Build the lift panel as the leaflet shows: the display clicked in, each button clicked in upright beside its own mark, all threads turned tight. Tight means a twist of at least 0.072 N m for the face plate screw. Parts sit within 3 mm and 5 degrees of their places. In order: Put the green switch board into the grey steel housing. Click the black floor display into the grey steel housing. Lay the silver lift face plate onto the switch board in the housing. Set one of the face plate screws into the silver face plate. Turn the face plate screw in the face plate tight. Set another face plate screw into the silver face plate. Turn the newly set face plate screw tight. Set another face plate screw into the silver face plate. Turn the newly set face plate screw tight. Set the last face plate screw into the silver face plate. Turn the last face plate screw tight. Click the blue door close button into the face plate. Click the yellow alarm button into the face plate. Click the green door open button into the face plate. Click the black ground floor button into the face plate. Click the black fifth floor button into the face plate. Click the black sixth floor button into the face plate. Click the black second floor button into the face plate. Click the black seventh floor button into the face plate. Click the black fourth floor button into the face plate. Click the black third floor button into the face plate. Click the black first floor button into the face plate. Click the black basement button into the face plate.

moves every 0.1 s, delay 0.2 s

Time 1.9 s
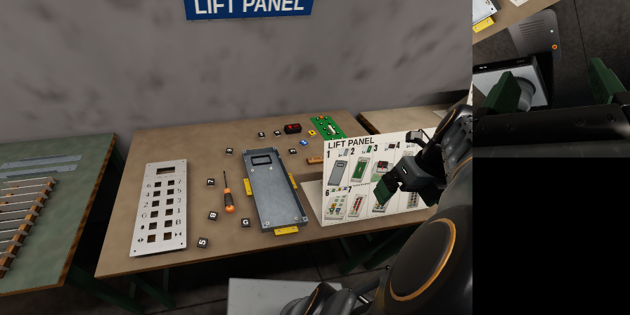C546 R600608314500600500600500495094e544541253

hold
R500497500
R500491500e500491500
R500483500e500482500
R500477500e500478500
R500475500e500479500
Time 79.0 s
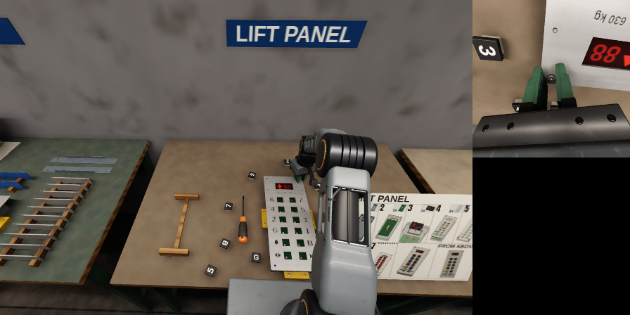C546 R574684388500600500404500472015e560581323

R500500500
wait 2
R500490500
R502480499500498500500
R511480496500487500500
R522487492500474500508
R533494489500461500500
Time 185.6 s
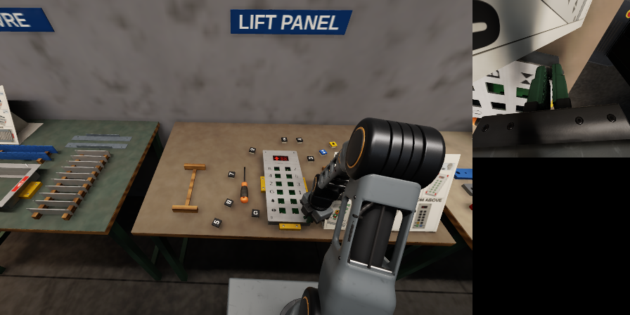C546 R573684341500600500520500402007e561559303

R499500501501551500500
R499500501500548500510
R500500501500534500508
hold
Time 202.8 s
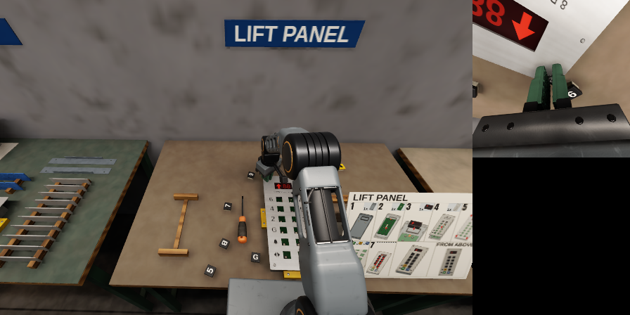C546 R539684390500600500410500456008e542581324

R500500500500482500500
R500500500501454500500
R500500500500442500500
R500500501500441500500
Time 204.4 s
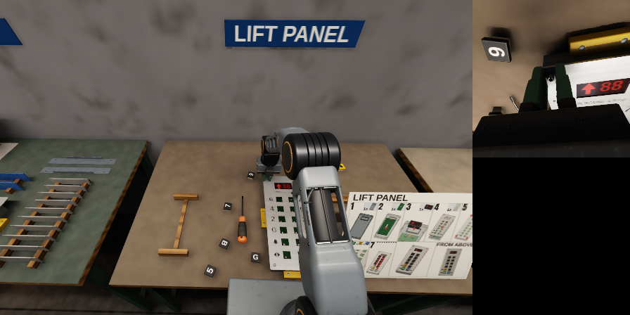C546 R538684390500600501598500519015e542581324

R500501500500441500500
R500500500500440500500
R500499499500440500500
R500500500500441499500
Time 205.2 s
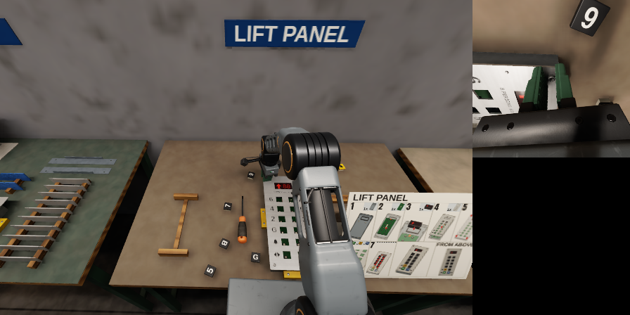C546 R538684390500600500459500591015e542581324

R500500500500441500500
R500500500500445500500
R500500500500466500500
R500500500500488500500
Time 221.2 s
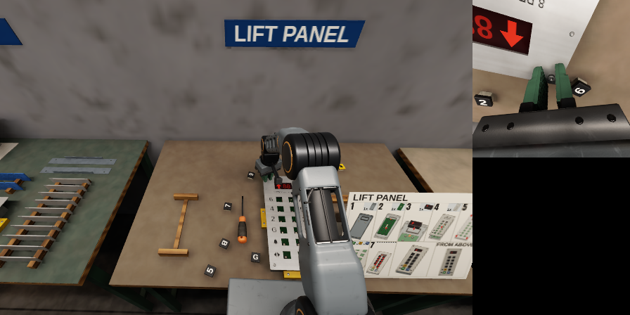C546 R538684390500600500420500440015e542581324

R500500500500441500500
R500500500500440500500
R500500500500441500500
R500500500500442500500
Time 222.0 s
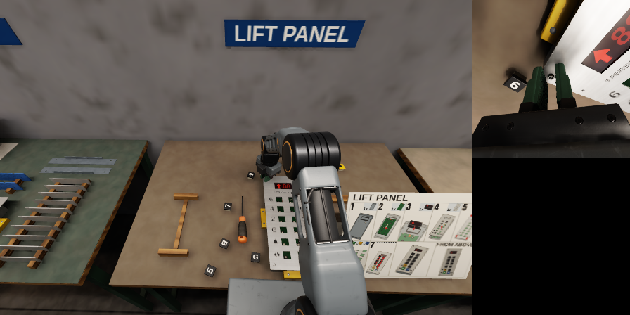C546 R538684390500600500576500435015e542581324

R500500500500441499500
R500500500500440500500
R500500500500441500500
R500500500500441500500
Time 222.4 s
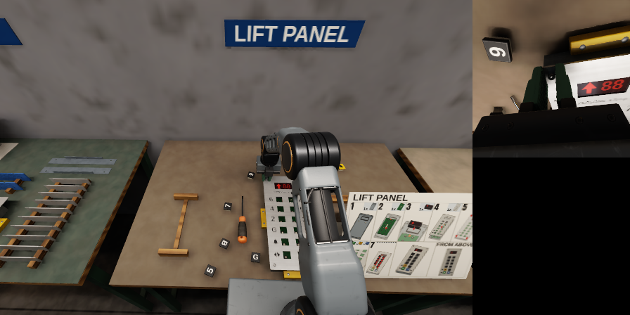C546 R538684390500600500598500519015e542581324

R500500500500440500500
R501500500500441500500
R501500500500441500500
R500500500500440499500
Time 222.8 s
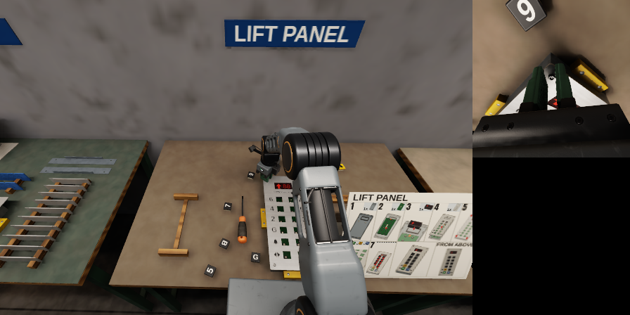C546 R538684390499600500547500588015e542581324

R500500500500440499500
R500500500500441500500
R500500500500441500500
R500499500500441500485
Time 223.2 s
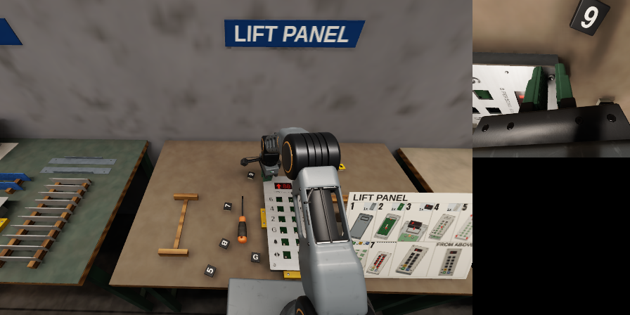C546 R538684390500600499460500592015e542581324

R500499500500441500500
R500500500500444500500
R500500500500465500500
R500500500500488500500
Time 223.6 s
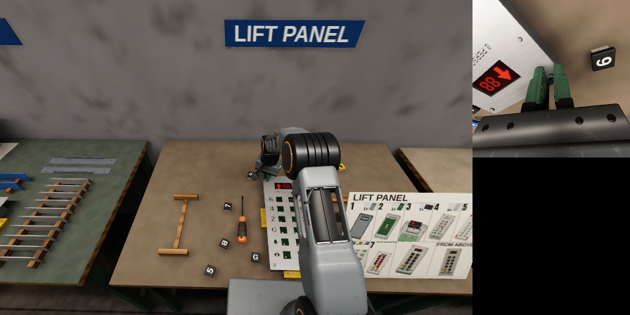C546 R538684390500600499404500528008e542581324

hold
hold
hold
hold
R500501500500525500500
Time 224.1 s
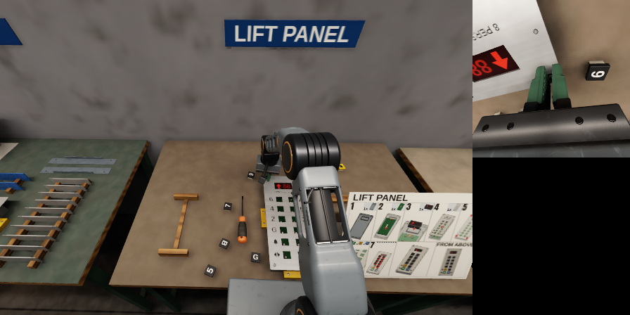C546 R538684390500600499402500517007e542581324

R500501500500549500500
R500501500500558500500
R500501500500559500500
R500501500500558501500
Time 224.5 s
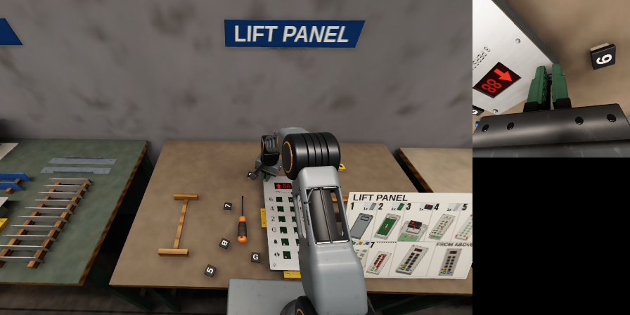C546 R538684390500600500428500569007e542581324

R500501500500558501500
R500501500500559500500
R500501500500559500500
R500501500500558500500
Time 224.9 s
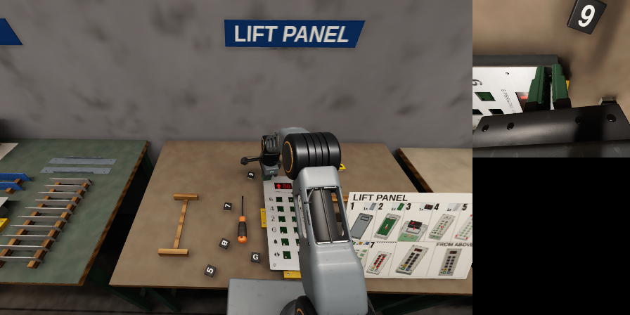C546 R538684390500600500508500600007e542581324

R500501499500559500500
R500501499500559500500
R500501499500559501500
R500501499500558501500
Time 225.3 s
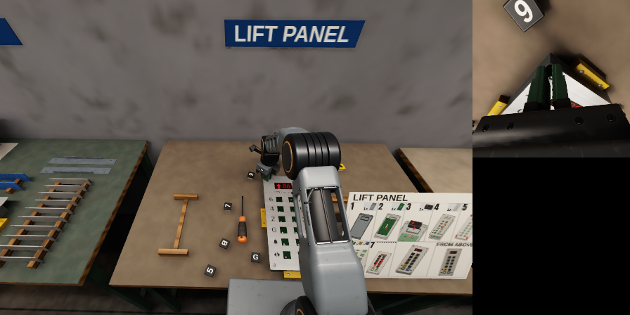C546 R538684390500600501582499557007e542581324

R500501499500558501500
R500501499499558501500
R500501499499559501500
R500501499500559500500
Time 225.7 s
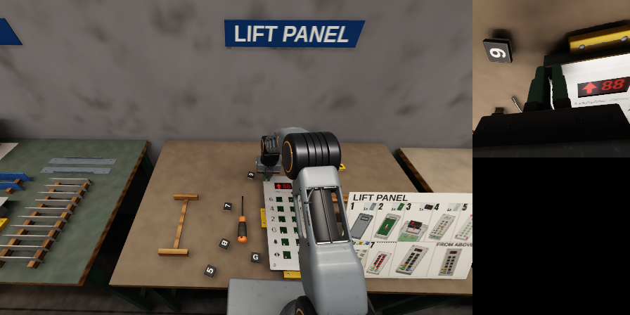C546 R538684390500600501596500473007e542581324

R500501499500558500500
R500501499500558501500
R500501499500559501500
R500501499500559501500
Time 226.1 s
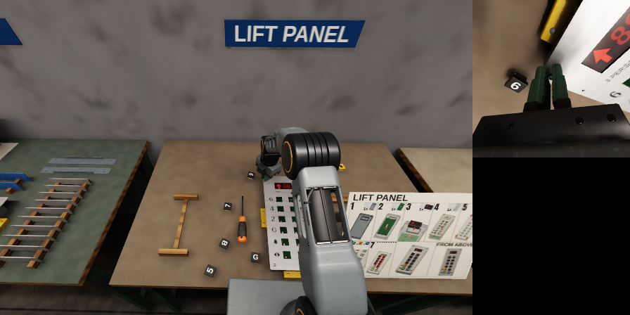C546 R538684390501600500540500408007e542581324

R500501499500559500500
R500501499500558500500
R500501499500558501500
R500501500500559501500
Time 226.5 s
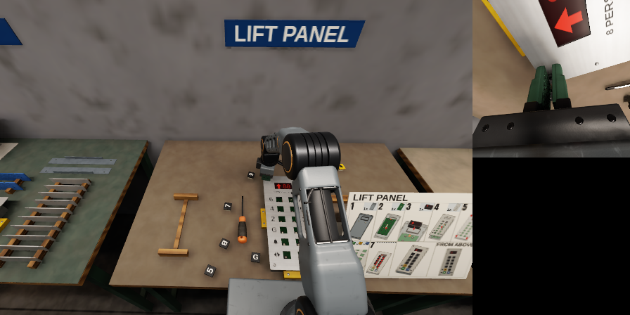C546 R538684390501600500454501411007e542581324

R500501500499556500510
R500501500499538500508
hold
R500501500500483500500
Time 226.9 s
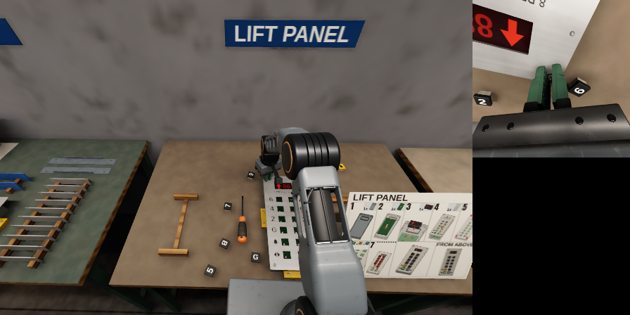C546 R538684390500600499406500467007e542581324

R500501500500456500500
R500499500500445500500
R500499500500444500500
R500500500500444500500
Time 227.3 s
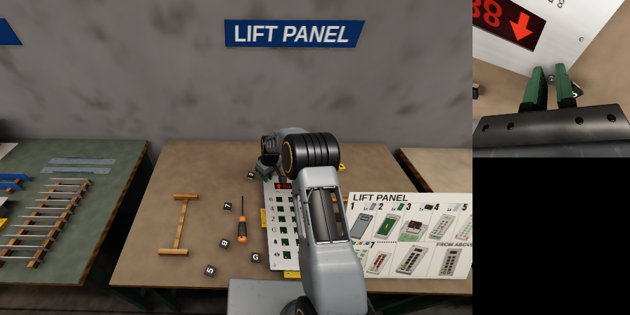C546 R538684390501600499433500425015e542581324

R500500500500443500500
R500500500500443500500
R500500501500443500500
R500500500500443500500
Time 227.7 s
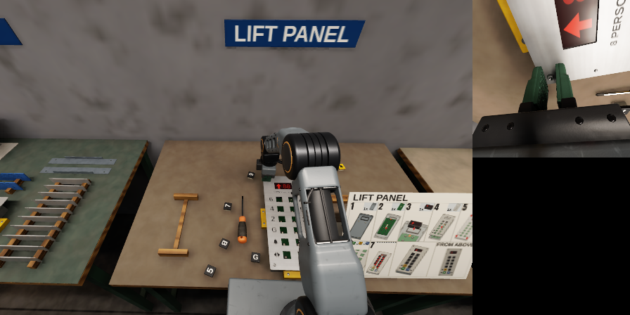C546 R538684390501600500513500401015e542581324

R500500500500443500500
R500500500500444500500
R500500500500443500500
R500500500500444500500
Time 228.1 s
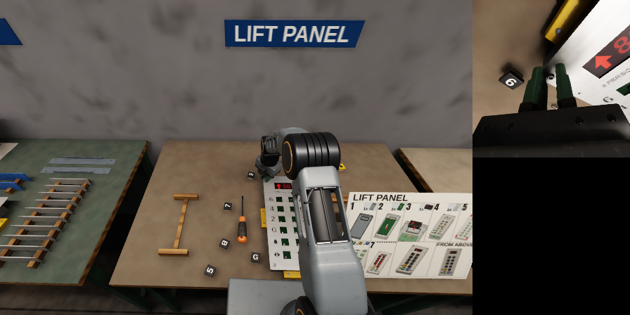C546 R538684390500600500584500445015e542581324

R501500500500443500500
R501500500500443499500
R500500500500443499500
R499500500500443500500
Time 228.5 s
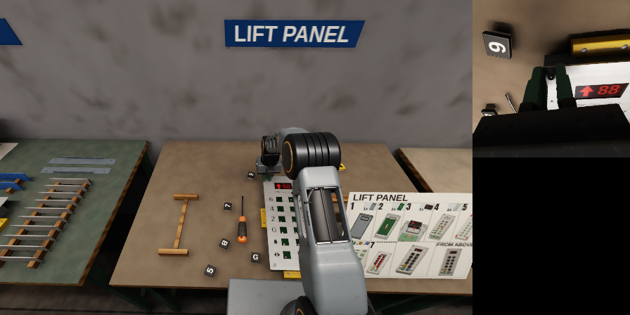C546 R538684390500600500596500527015e542581324

R500500500500443500500
R500500500500443500500
R500500500500443500500
R500500500500444500500
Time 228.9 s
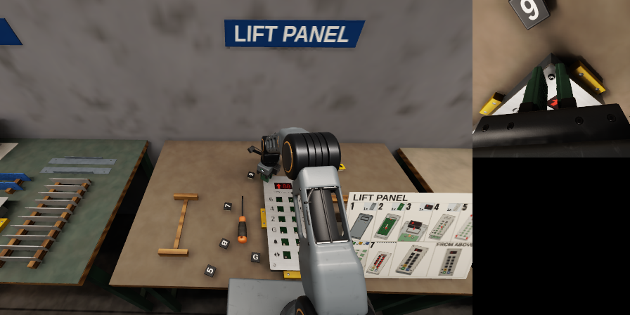C546 R538684390499600500542500591015e542581324

R501500500500444500500
R501500500500444500500
R500500500501444500500
R500501500501443500500
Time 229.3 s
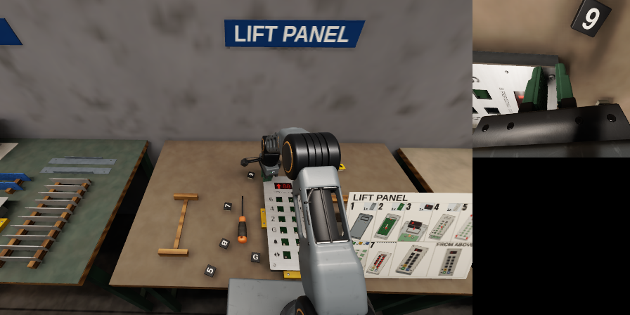C546 R538684390499600499460500591015e542581324

R500502500500447499500
R500501500500466499500
hold
R500501500
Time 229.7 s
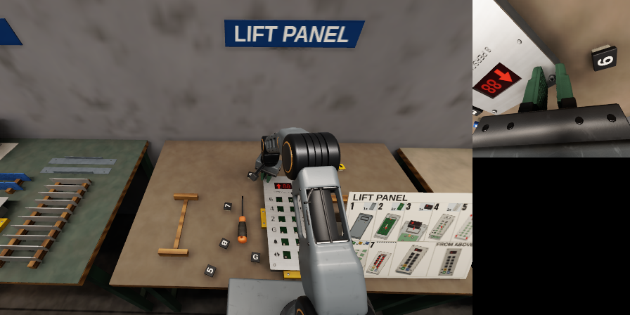C546 R538685390500600500409500542015e542581324

hold
R500501500500500500485
R500500500
R500499500500505500500
R500499500500525500500
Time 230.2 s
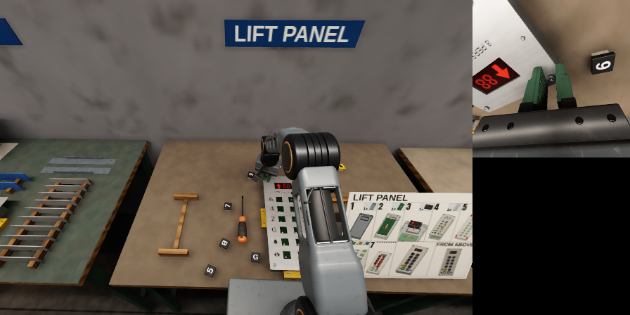C546 R538685390500600500409500541014e542581324

R500499500500546501500
R500499500500556501500
R500499500500558500500
R501499500500557500500
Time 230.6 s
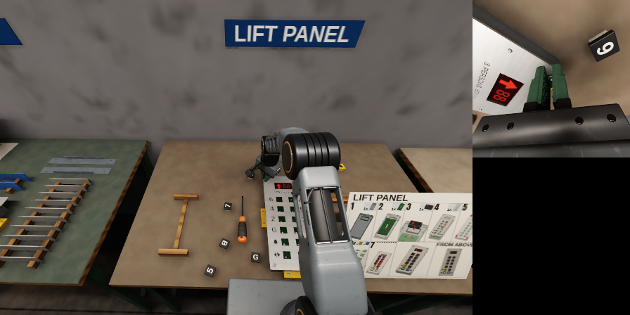C546 R538684390499600500446500584008e542581324

R501499500500557500500
R501499500500558500500
R500499499500558501500
R500499499500558501500
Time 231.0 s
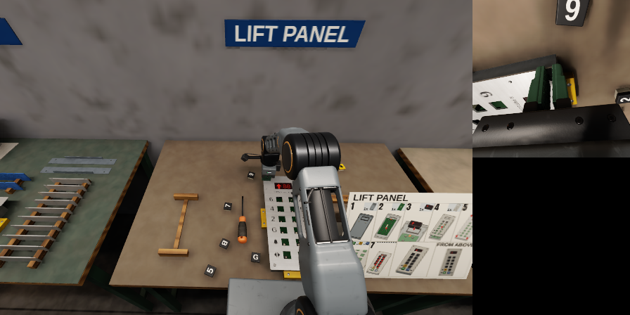C546 R538684390500600500529500596008e542581324

R500499499500557500500
R500499499499558500500
R500499499499558501500
R500499499500558501500
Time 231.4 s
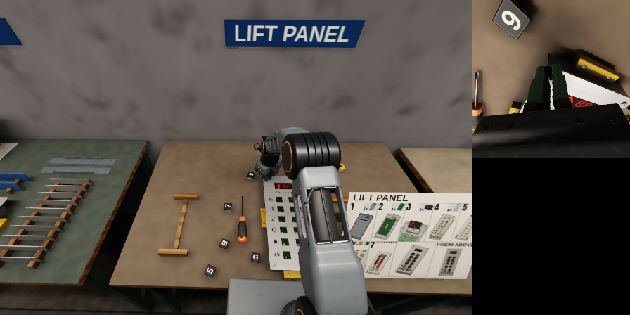C546 R538684390500600500592500539008e542581324

R500499499500558500500
R500499499500558500500
R500499499500557500500
R500499499500558501500
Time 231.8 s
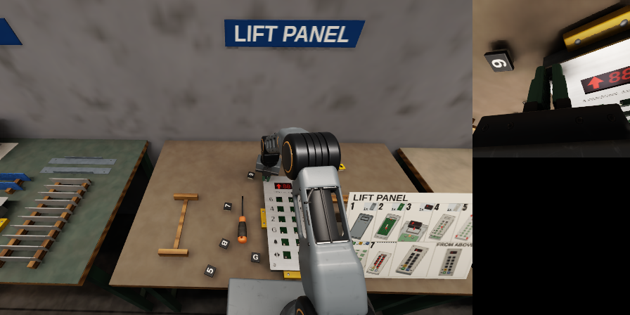C546 R538684390500600501589500454008e542581324

R500499499500556501500
R500499499500544500500
R501499500500531500500
R501499500500520500500
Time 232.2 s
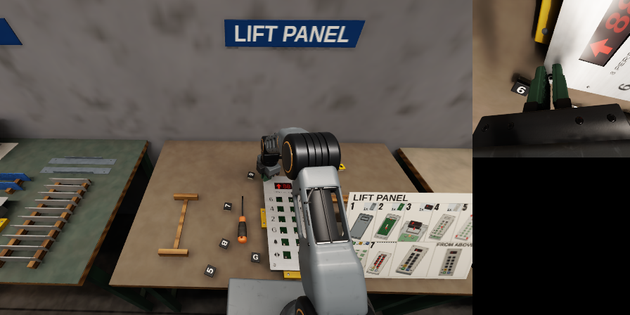C546 R538684390500600500530500405008e542581324

R501500500500512500500
R500500499500506500500
hold
hold
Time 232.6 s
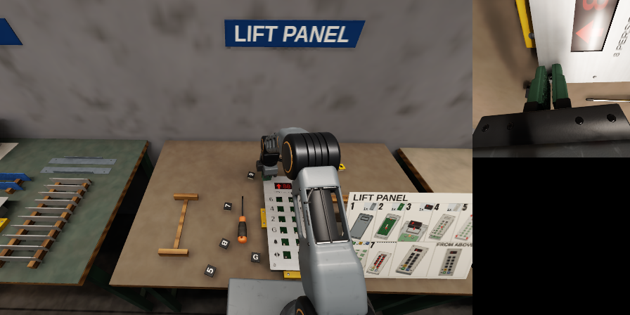C546 R538684390500600500509500400007e542581324

R500500499500519500500
R500500499500539500500
R500500499499546500500
R500501499499547500500
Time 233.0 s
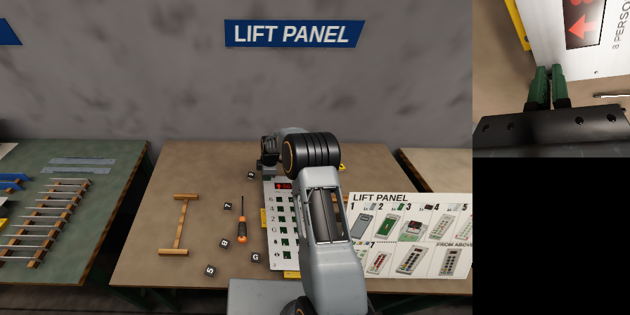C546 R538684390501600501481501402007e542581324

R500501499500547500500
R500501500500544500510
R500501500500531500508
R500501500500517500500
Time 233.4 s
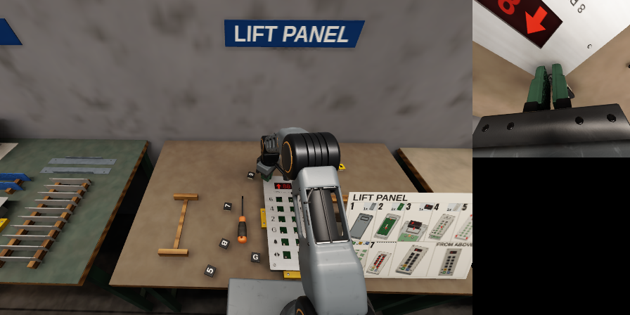C546 R538684390501600499423500436007e542581324

hold
hold
R500500500500500500500
hold
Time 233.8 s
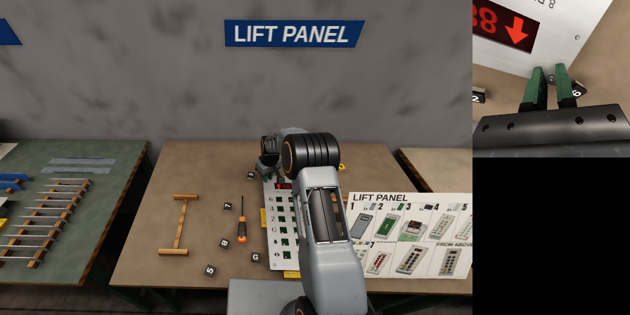C546 R538685390501600499414500449015e542581324

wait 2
R500491500
R502482500500499500500
R511481501500494500500
R523486502500488500530
R539493504500480500500
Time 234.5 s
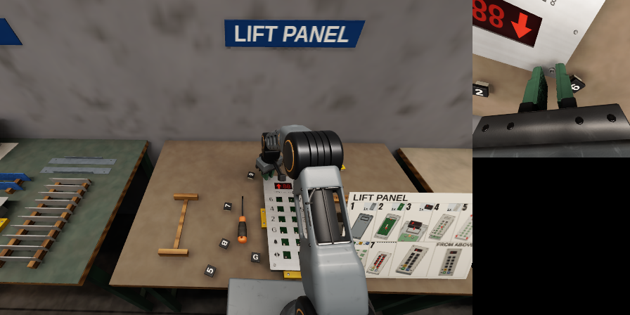C546 R540679390501600500416500446015e543578322

R551499504500473500500
R559502505500470500500
R560503505500469500500
R558503505500468500500
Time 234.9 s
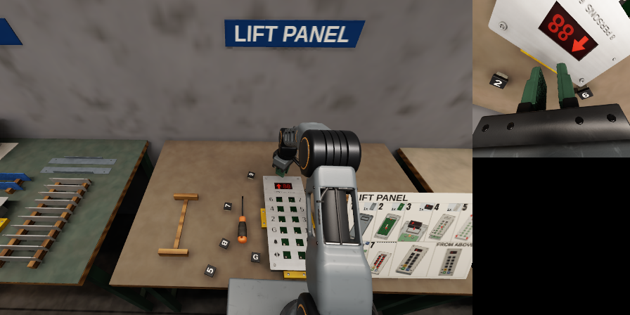C546 R561677392500600500441500419027e553579322

R558502505500468499500
R560502505500468499500
R560502504500469500500
R558502504500470500500
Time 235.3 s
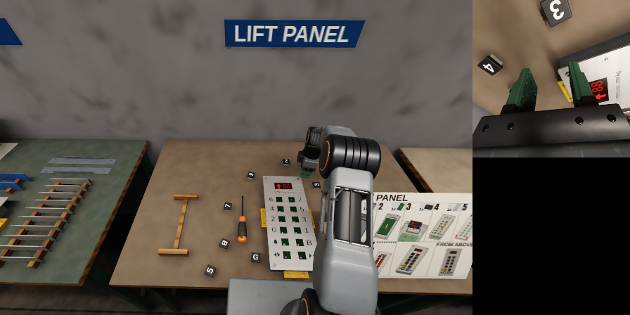C546 R587678394500600500486500401045e566585324

R554502504500471499500
R541502504500477499500
R527501502500485500500
R513500501500493500500
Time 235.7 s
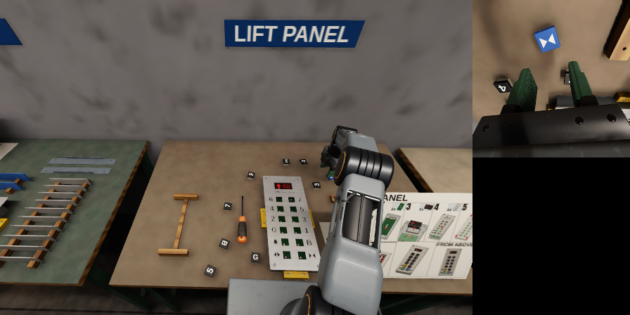C546 R609679395500600500527500404045e577596324

hold
hold
hold
R500512502501500499500
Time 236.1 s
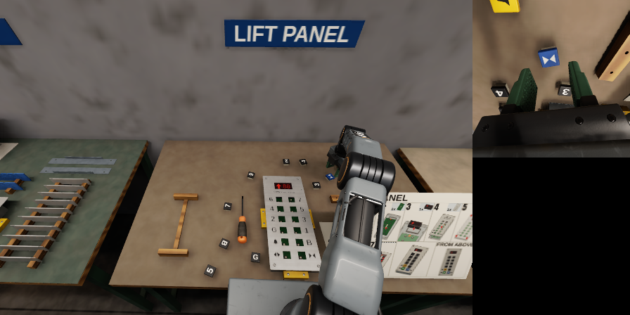C546 R613679395500600500533500405045e579598324

R500523503
R499525502
R499519501
R500512501
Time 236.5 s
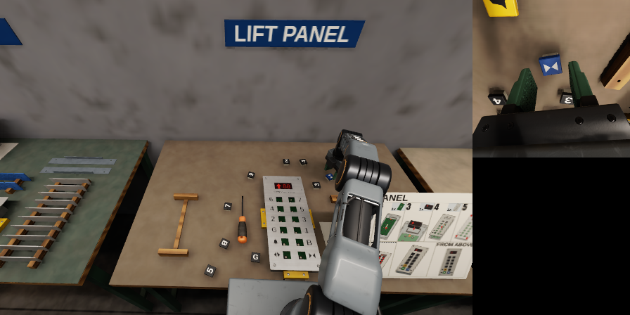C546 R613687396501600500533500405045e579603325

R500508501
hold
R500501499
hold
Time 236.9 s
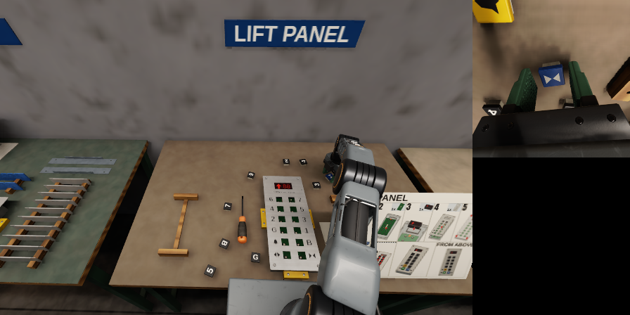C546 R612691396501600500533500405045e579606326

hold
R500500500500499500460
R500500500500499500460
R500500500500500500460
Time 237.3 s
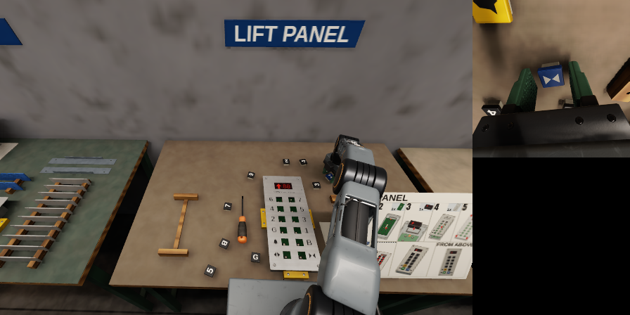C546 R613691396501600501533500406045e579605326

hold
hold
hold
R500500500500500500460
R500500500500500500466
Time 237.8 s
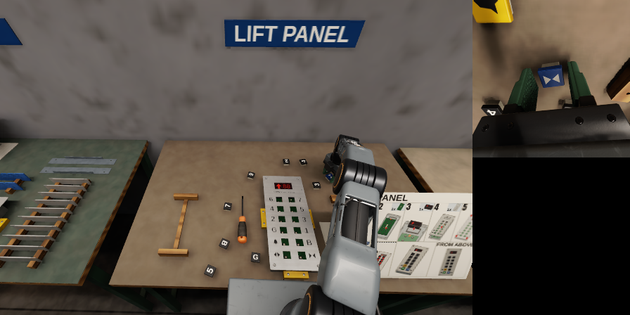C546 R613691396501600501533500406034e579606326

hold
hold
R500498500
R500490500
R499480499
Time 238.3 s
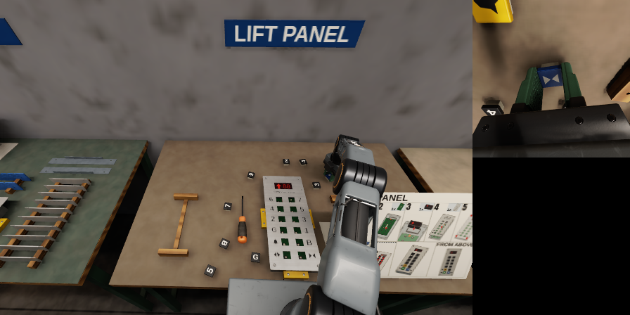C546 R613691396501600501533500406029e579605326

R495472494500497500500
R490469487499493500500
R480476475499487500500
R470487464500482500500
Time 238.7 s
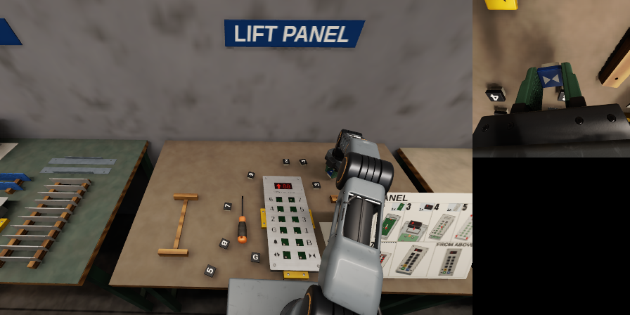C546 R610680394501600501538500407029e577594323

R465494457500478500500
R464497454499477501500
R464498454499477501500
R464498454499476500500
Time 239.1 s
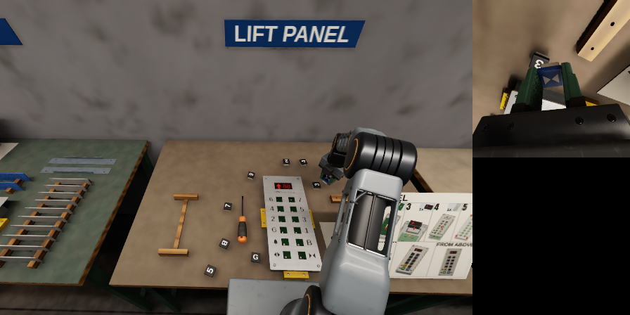C546 R596676376501600501564500423029e570573314

R463498454499476500500
R463499455499477500500
R463499454499476500500
R463498454499476501500
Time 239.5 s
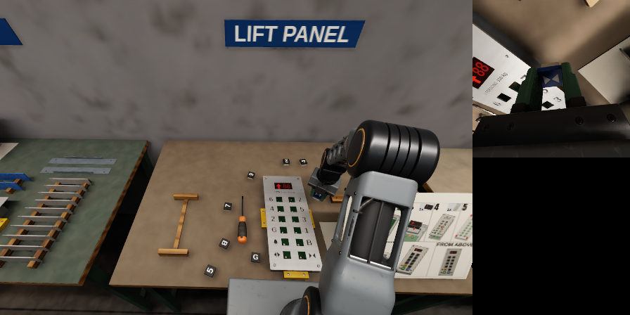C546 R580675356501600501587500450029e562560304

R465498456500477501500
R467499458500479500500
R474499468499484500500
R483500479499489500500
